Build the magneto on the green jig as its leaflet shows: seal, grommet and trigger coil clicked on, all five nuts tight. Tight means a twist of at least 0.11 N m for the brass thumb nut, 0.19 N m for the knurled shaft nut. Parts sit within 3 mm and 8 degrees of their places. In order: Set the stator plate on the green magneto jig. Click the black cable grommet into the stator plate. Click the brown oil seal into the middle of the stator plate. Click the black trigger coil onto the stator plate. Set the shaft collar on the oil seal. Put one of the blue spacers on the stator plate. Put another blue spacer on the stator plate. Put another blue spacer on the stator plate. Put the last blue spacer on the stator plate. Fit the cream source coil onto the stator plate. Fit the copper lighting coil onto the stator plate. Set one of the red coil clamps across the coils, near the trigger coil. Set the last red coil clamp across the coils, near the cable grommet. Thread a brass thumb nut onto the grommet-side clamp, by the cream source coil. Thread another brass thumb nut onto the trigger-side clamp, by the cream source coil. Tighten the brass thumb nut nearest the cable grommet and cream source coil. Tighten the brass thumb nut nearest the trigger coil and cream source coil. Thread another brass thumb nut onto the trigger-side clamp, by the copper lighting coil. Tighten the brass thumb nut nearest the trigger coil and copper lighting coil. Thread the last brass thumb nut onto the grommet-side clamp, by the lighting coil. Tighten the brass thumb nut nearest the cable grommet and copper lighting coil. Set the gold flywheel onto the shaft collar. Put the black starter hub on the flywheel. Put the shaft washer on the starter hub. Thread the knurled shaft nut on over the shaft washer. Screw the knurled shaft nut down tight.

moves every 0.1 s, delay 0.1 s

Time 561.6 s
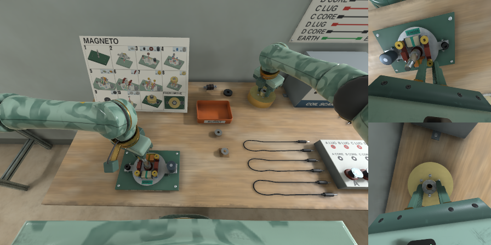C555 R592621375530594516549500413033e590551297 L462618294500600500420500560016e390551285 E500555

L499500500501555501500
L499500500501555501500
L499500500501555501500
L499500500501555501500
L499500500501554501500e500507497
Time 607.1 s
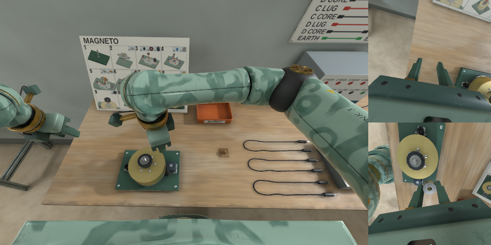C555 R478600294500600500453500588031e550550303 L404606308500597526600500500038e361538237 E500555

R473498479500474501500
R476503480500483501500
R486503488500492500500
R496500496
hold
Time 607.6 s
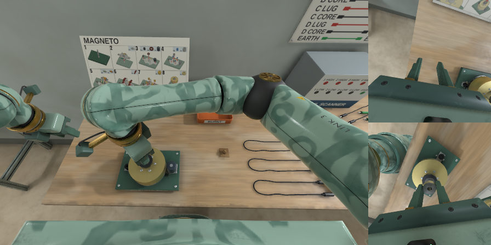C555 R468600286500600500430500572031e539552300 L404606308500597526600500500038e362538237 E500555

hold
hold
R500500500
R501501500
R502504500
R502506500
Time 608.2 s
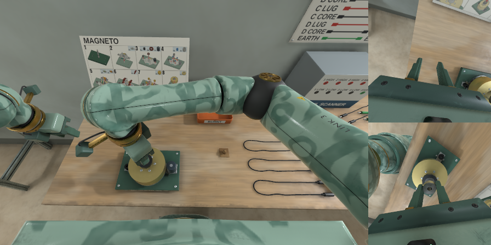C555 R468601286500600500430500572031e539553300 L404606308500597526600500500038e361538237 E500555

R501508500
R500506500
hold
R500500499
hold
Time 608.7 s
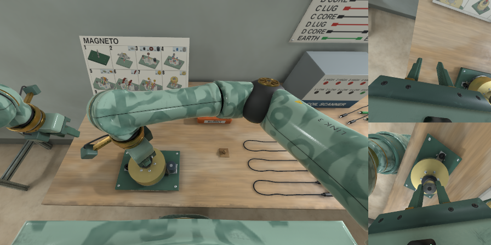C555 R468604286500600500430500572031e540555299 L404606308500597526600500500038e361538237 E500555

hold
R500502499e500506498
R500504500500504500500
R500503500500523500500
R500501499500543500500
R500499499500551500500
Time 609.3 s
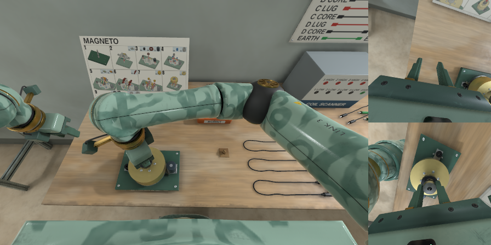C555 R468605286500600500459500591031e540554300 L404606308500597526600500500038e361538237 E500555

R500499499500553500500
R500499499500553500500
R500499499500554500500
R499499500500554499500
R499499500500553499500e497485501
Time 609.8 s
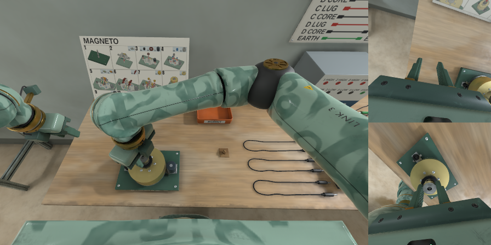C555 R468605286500600500557500582031e539544302 L404606308500597526600500500038e361538237 E500555

R499499500501554500500
R499498500501553500500
R499498500500553500500
R499498500500554500500
R499498500500553500500
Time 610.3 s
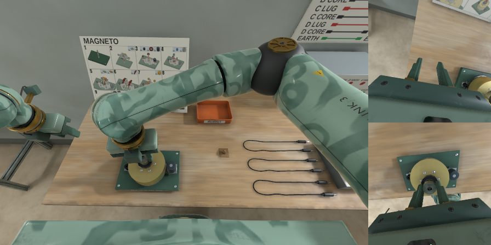C555 R468606286500600500600500492031e538535302 L404606308500597526600500500038e361538237 E500555

R499498500500553500500
R499498500500553500500
R499498500500554500500
R499498500500553500500
R499498500500553500500
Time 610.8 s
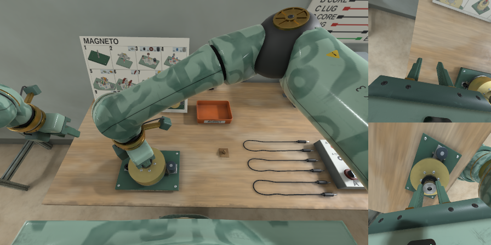C555 R469606286500600500544500410031e535525301 L404606308500597526600500500038e361538237 E500555

R499498500500553500500
R498497500499554500500
R498497500499553500500
R498497500500554500500e497488496
R498497500500554500500e499498499
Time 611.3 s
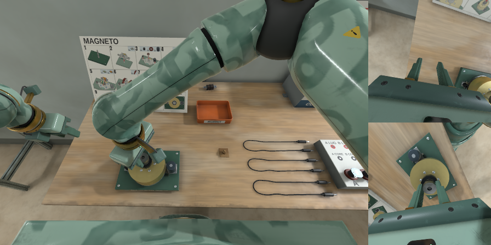C555 R469606286501600500446500416031e531516298 L404606308500597526600500500038e361538237 E500555

R498497500500554501500e499497499
R498497500500553501500e500496499
R498497500500553500500e501499500
R498497500500553501500e501502501
R498498500500550501510e500500500
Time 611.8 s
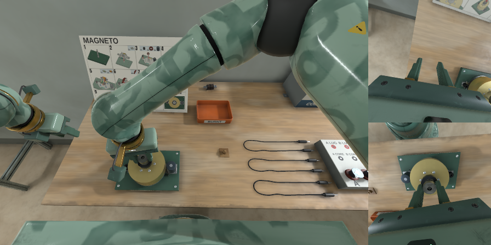C555 R469605286500600500400500504031e531515297 L404606308500597526600500500038e361538237 E500555

R498498500500531500500
hold
R500499500
hold
R501497500
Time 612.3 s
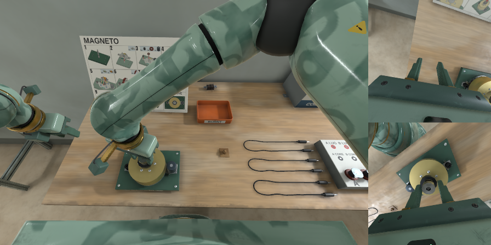C555 R468605286500600500405500531041e531515297 L404606308500597526600500500038e361538237 E500555

R500496499500496500500
R500498499500477500500
R501500499500456500500
R501500500500447500500
R500500500500446500500
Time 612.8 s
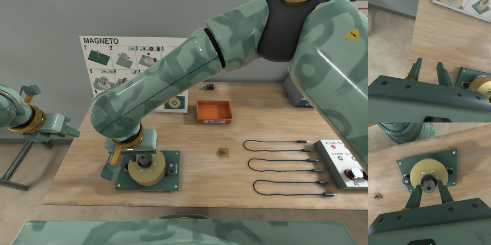C555 R468604286500600500403500474041e534520299 L404606308500597526600500500038e361538237 E500555

R500500499500446500500
R500500500500446500500
R501500500500445500500
R501500500501445500500
R500500499500446500500
